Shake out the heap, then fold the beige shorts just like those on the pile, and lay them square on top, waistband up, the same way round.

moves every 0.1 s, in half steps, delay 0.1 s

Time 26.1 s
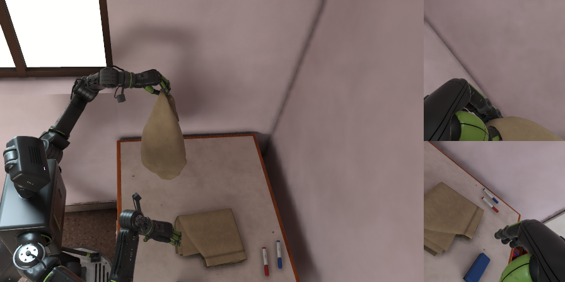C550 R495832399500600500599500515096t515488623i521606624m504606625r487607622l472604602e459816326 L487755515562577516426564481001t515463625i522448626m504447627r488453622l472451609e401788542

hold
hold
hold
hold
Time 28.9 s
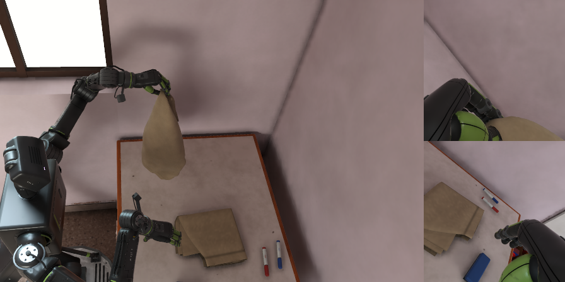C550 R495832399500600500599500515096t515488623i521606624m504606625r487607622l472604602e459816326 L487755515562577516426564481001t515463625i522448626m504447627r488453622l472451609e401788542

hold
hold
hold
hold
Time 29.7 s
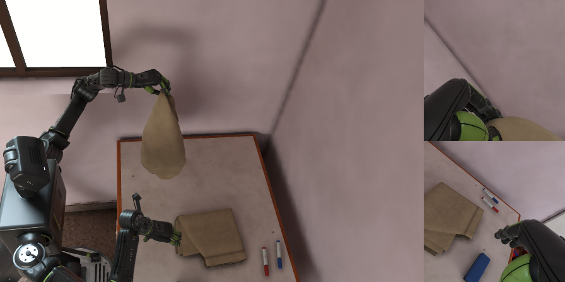C550 R495832399500600500599500515096t515488623i521606624m504606625r487607622l472604602e459816326 L487755515562577516426564481001t515463625i522448626m504447627r488453622l472451609e401788542

hold
hold
hold
hold
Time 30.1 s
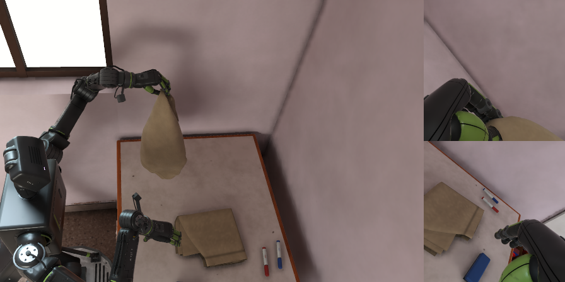C550 R495832399500600500599500515096t515488623i521606624m504606625r487607622l472604602e459816326 L487755515562577516426564481001t515463625i522448626m504447627r488453622l472451609e401788542

hold
hold
hold
hold
hold
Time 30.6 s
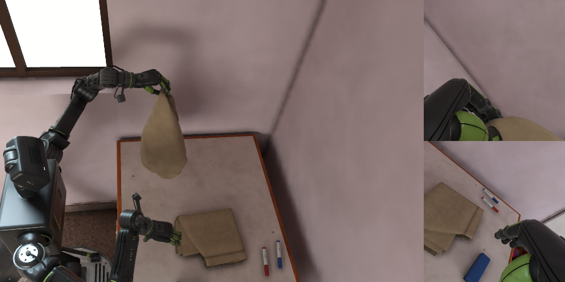C550 R495832399500600500599500515096t515488623i521606624m504606625r487607622l472604602e459816326 L487755515562577516426564481001t515463625i522448626m504447627r488453622l472451609e401788542

hold
hold
hold
hold
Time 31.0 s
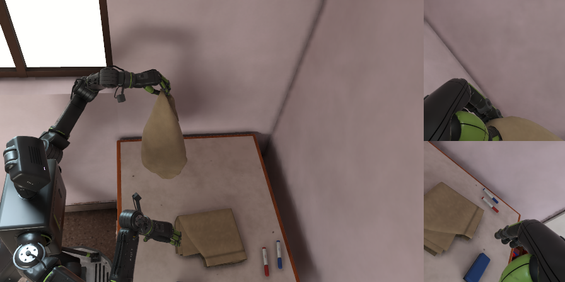C550 R495832399500600500599500515096t515488623i521606624m504606625r487607622l472604602e459816326 L487755515562577516426564481001t515463625i522448626m504447627r488453622l472451609e401788542

hold
hold
hold
hold
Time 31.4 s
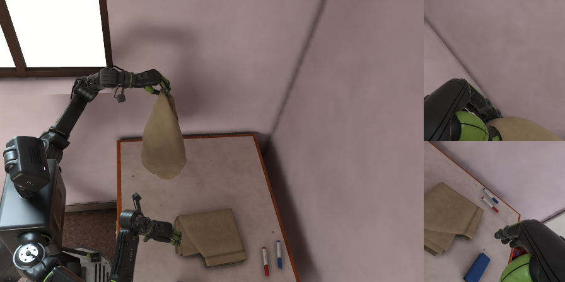C550 R495832399500600500599500515096t515488623i521606624m504606625r487607622l472604602e459816326 L487755515562577516426564481001t515463625i522448626m504447627r488453622l472451609e401788542

hold
hold
hold
hold
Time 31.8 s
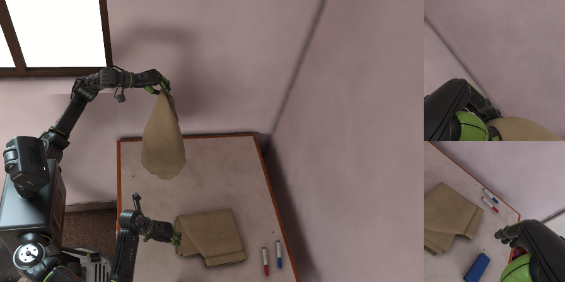C550 R495832399500600500599500515096t515488623i521606624m504606625r487607622l472604602e459816326 L487755515562577516426564481001t515463625i522448626m504447627r488453622l472451609e401788542

hold
hold
hold
hold
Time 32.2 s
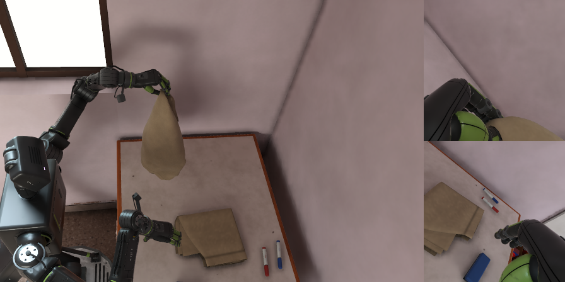C550 R495832399500600500599500515096t515488623i521606624m504606625r487607622l472604602e459816326 L487755515562577516426564481001t515463625i522448626m504447627r488453622l472451609e401788542

hold
hold
hold
hold
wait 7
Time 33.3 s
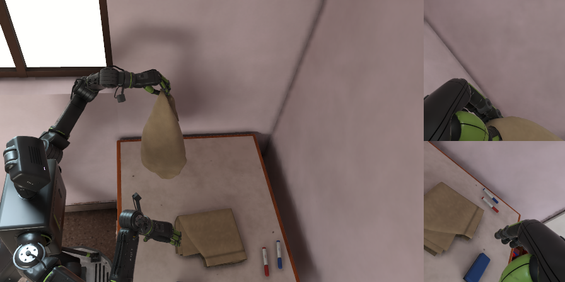C550 R495832399500600500599500515096t515488623i521606624m504606625r487607622l472604602e459816326 L487755515562577516426564481001t515463625i522448626m504447627r488453622l472451609e401788542

hold
hold
hold
hold
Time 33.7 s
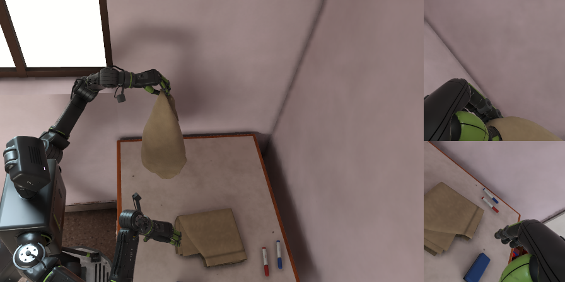C550 R495832399500600500599500515096t515488623i521606624m504606625r487607622l472604602e459816326 L487755515562577516426564481001t515463625i522448626m504447627r488453622l472451609e401788542

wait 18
R499492499506498503500t500508501i500493501m500492500r500492500l500494503 L494498489500510500500
R501486499513494507500t500512501i500488501m500488500r500488500l500491505 L492498479500518500500
R503484500516494507500t500513501i500487501m500488500r500488500 L490498476500522500500
R503486500516494507500t500505500i500496500m500495500r500495500l501494503 L490498476500524500500
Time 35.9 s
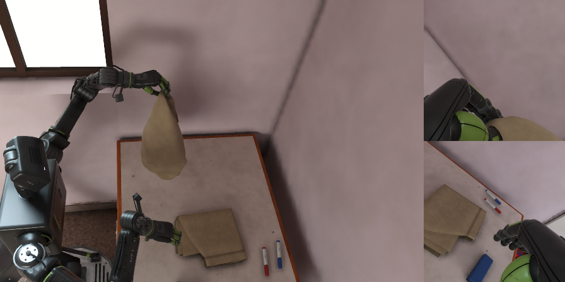C550 R496831399498600504599502517089t515495624i521598626m504599625r488599622l472599605e458816325 L487755512563577512425564486001t515463625i522448626m504447627r488453622l472451609e401788543

R503484500516494507500t500504500i500497500m500495500r500496500l501498501 L491498475499524499500
R503482500517494508500t500508500i500497500m500498500l500498501 L491498475497524500500
R503484500517494508500t500502500i500498500m500497500 L491500475499524501500
R501484501517492508500m500499500 L491498475500526500500
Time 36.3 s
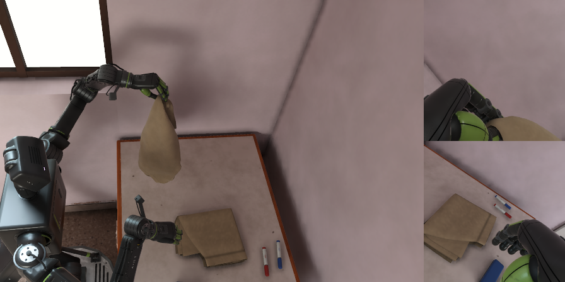C550 R496827400491598516597505522073t515503624i521591626m504592625r488592622l472594607e457818322 L485756507564577500423564500001t515463625i522447626m504447627r488453622l472451609e400791544

R501482501519492510500 L492498473500528500500
R504482501519494510500 L491500472499528499500
R504482501519494510500 L491500472499528499500
R503482500519492510500 L491500472500528500500
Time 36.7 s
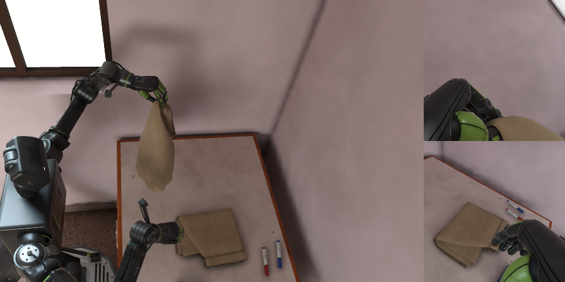C550 R497824401484594529596508528073t515503624i521591626m504591625r488592622l472593608e456820321 L484756501563577487425564516001t515463625i522447626m504447627r488453622l472451609e400793545

R504480501520492508500 L491500469500530500500
R504480501521492509500 L491500466500532500500
R504480501521492512500 L492500468500532500500e513504495
R504480501521492512500 L492498468500532500500
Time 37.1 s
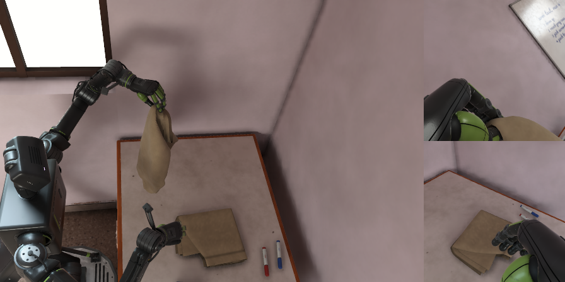C550 R498820402475588541593510536073t515503624i521591626m504591625r488592622l472593608e456822321 L482757494558577473431564532001t516463625i522447626m504447627r488453622l472451609e402796545

R503480503521490509500 L491500469499532501500
R503482503521490509500 L491500466497534500500
R504482504523492511500 L491500466499534499500
R504480504523492511500e503506506 L494500466500532500500
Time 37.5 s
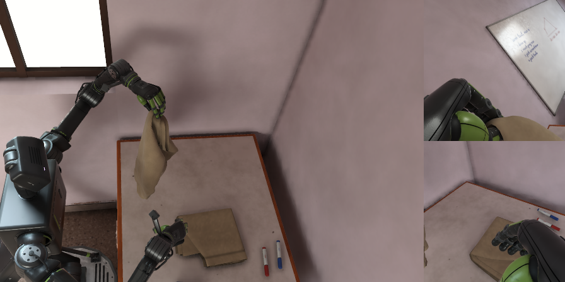C550 R499815403464577552589511544073t515503624i521591626m504591625r488592622l472593608e456825322 L481758486550576459441565548001t516463625i522447626m504447627r488453622l472451609e406797543

R504480504521492512500 L494500466500532500500
R504480501520492511500 L491500466500532500500
R503482503521492509500 L492502468500532500500
R504482504521492509500 L494500469500532500500
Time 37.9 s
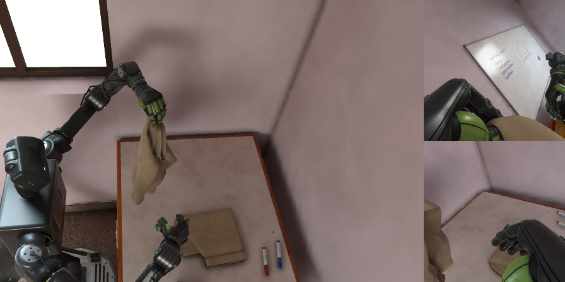C550 R500811405454564561585511552073t515503624i521591626m504591625r488592622l472593608e457826323 L480759479538576448455565562001t516463625i522447626m504448627r488453622l472451609e413798540

R504484504520492511500 L494500469500530500500
R503482503520492511500 L494500469499530501500
R502484504519492510500 L492500470500530503500e532496472
R502484504519494510500 L492500470500528500500e528496474
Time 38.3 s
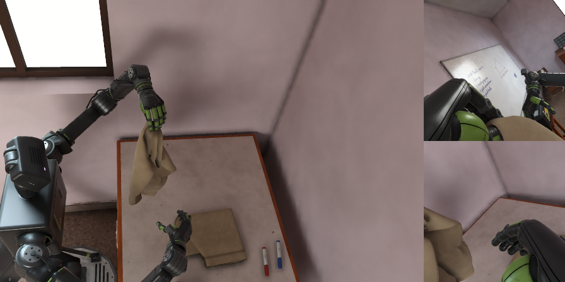C550 R501807406446550567581509559073t515503624i521591626m504591625r488592622l472593608e458829326 L478759472525576440471565570001t517463625i522447627m504448627r488453622l472451609e421799534

R502484504519494510500 L494500472500526500500
R502484504517492508500 L494502472501526501500
R502484504517494508500 L495500473500526500500
R502486504517494508500 L494500475500524500500
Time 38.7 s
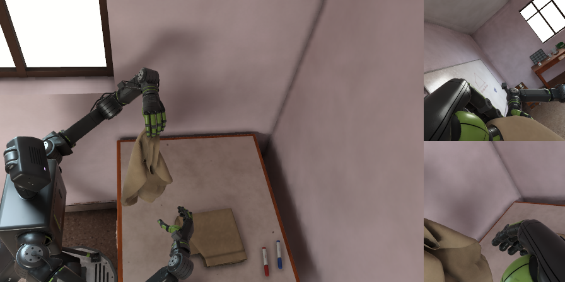C550 R502803407439537570577506564073t515503624i521591626m504591625r488592622l472593608e459832329 L477760465512577437485564575001t517463626i522447627m504448627r488453622l472451609e427798528

R502486504516494507500 L494500475500522500500
R502486504516494507500 L494498475500522500500
R502488504514494508500 L492498476500524500500
R500488503513494507500 L494498477500522500500
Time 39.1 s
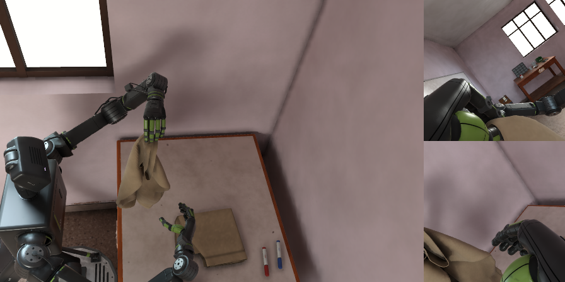C550 R503800409434524571573502568073t515503624i521591626m504591625r488592622l472593608e460834333 L476761460500576436499564576000t517463626i522447627m504448626r488453622l472451609e433797522

R499492501510496504500 L495500487500512500500
L496498496
R496496502
hold
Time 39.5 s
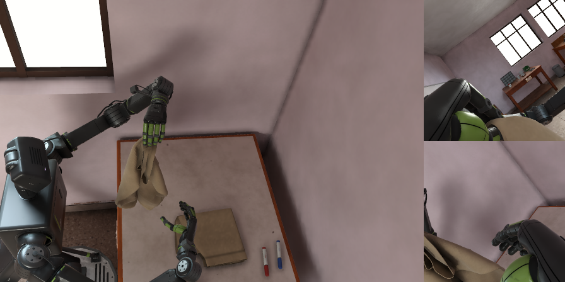C550 R504798409431517570571500570073t515503624i521591626m504591625r488592622l472593608e461836335 L476761457494576436507565576000t517463626i522447627m504449626r488453622l472451609e436796517

hold
hold
R497498500 L497498500
R494496500 L496498502
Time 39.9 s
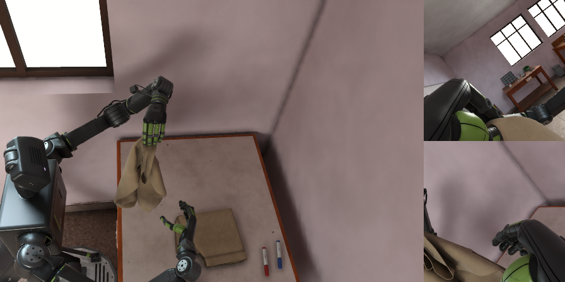C550 R503798409431517570571500570073t515503624i521591626m504591625r488592622l472593608e461836335 L475761457494576436507565576000t517463626i522447627m504449626r488453622l472451609e436796517

L496498502
hold
hold
hold
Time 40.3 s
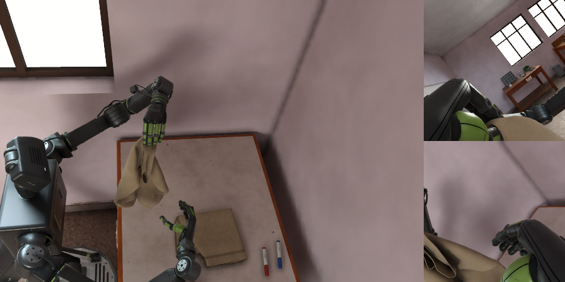C550 R503798409431517570571500570073t515503624i521591626m504591625r488592622l472593608e461836335 L475761457494576436507565576000t517463626i522447627m504449626r488453622l472451609e436797517

hold
hold
hold
hold
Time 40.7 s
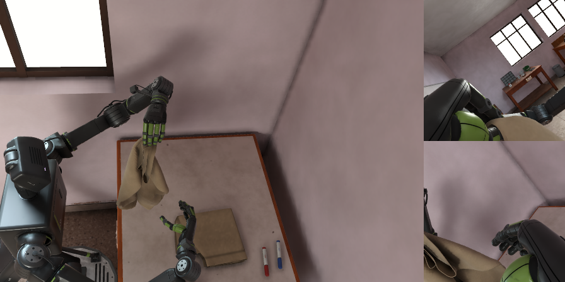C550 R503798409431517570571500570073t515503624i521591626m504591625r488592622l472593608e461836335 L475761457494576436507565576000t517463626i522447627m504449626r488453622l472451609e436797517

hold
hold
hold
hold
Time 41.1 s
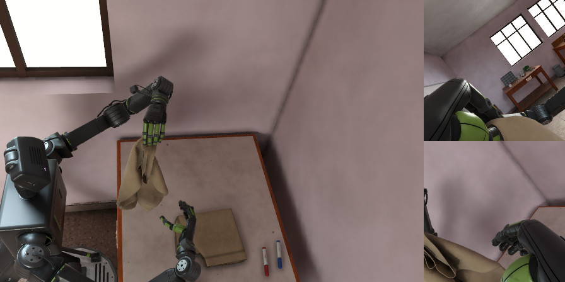C550 R503798409431517570571500570073t515503624i521591626m504591625r488592622l472593608e461836335 L475761457494576436507565576000t517463626i522447627m504449626r488453622l472451609e436797517

hold
hold
hold
hold
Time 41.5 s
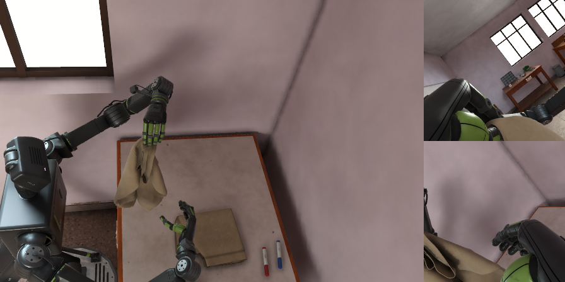C550 R503798409431517570571500570073t515503624i521591626m504591625r488592622l472593608e461836335 L475761457494576436507565576000t517463626i522447627m504449626r488453622l472451609e436797517

hold
hold
hold
hold
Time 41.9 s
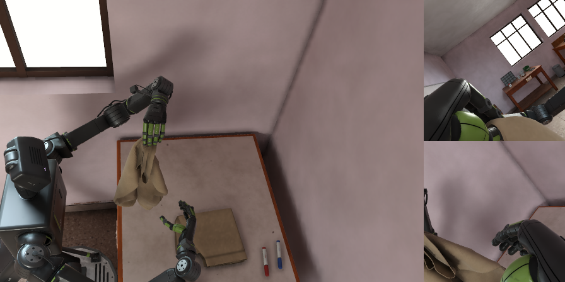C550 R503798409431517570571500570073t515503624i521591626m504591625r488592622l472593608e461836335 L475761457494576436507565576000t517463626i522447627m504449626r488453622l472451609e436797517

hold
hold
hold
hold
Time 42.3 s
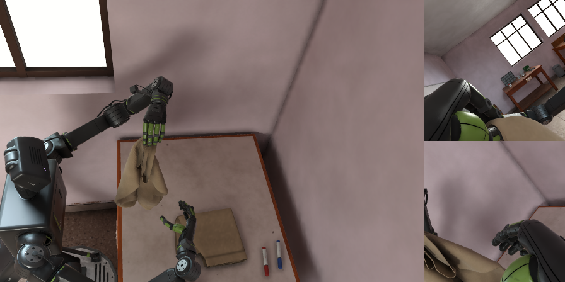C550 R503798409431517570571500570073t515503624i521591626m504591625r488592622l472593608e461836335 L475761457494576436507565576000t517463626i522447627m504449626r488453622l472451609e436797517

hold
hold
hold
hold
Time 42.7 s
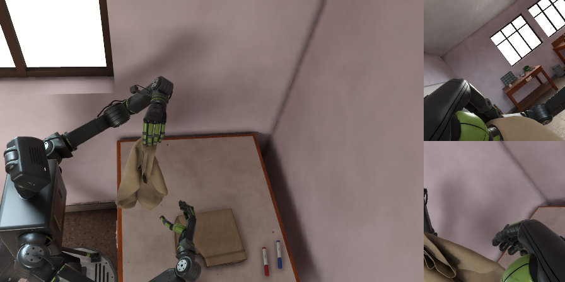C550 R503798409431517570571500570073t515503624i521591626m504591625r488592622l472593608e461836335 L475761457494576436507565576000t517463626i522447627m504449626r488453622l472451609e436797517

hold
hold
hold
hold
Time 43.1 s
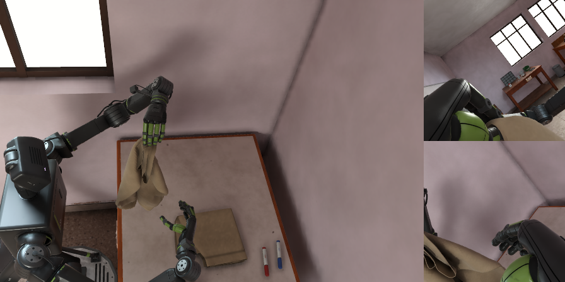C550 R503798409431517570571500570073t515503624i521591626m504591625r488592622l472593608e461836335 L475761457494576436507565576000t517463626i522447627m504449626r488453622l472451609e436797517

hold
hold
hold
hold
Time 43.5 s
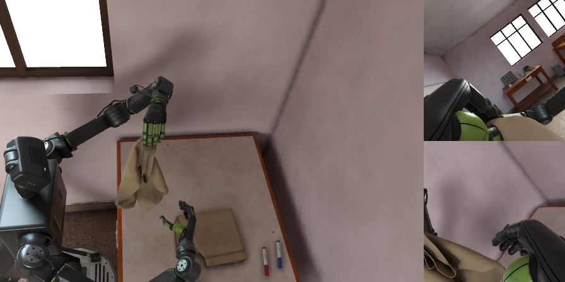C550 R503798409431517570571500570073t515503624i521591626m504591625r488592622l472593608e461836335 L475761457494576436507565576000t517463626i522447627m504449626r488453622l472451609e436797517

hold
hold
hold
hold
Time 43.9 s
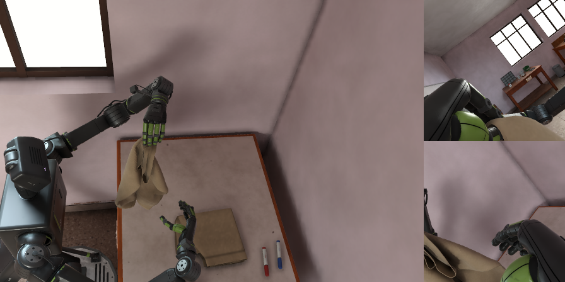C550 R503798409431517570571500570073t515503624i521591626m504591625r488592622l472593608e461836335 L475761457494576436507565576000t517463626i522447627m504449626r488453622l472451609e436797517

hold
hold
hold
hold
